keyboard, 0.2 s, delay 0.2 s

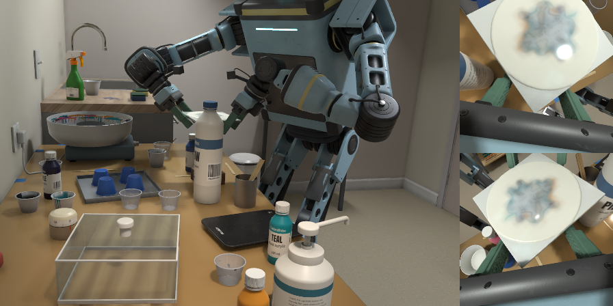R -106 243 1301, 70 71 -8, -12 0 -99, 84. L 11 250 1266, -50 84 21, 37 0 93, 70. Base. Camera 1117, 1 25 97, 100 -5 0

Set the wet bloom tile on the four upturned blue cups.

R> r35 e2 x1 L> a2 r35 s3 e2
